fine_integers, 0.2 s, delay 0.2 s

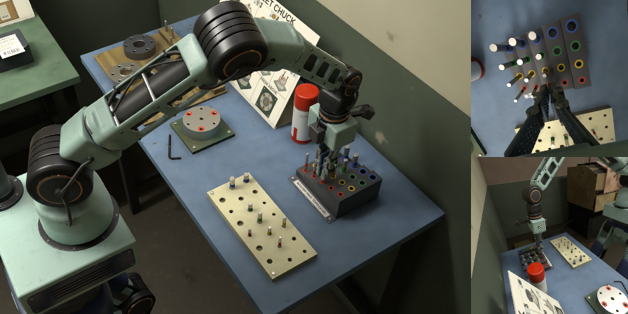R 584 -57 74, 1 1 -100, 0 -100 -1, 5. Base. Camera -52 -704 1080, 35 58 -74, 85 -52 -1
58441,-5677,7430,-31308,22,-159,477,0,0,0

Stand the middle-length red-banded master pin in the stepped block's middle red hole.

58439,-5669,7443,-31305,12,-148,2076,-15,4,0
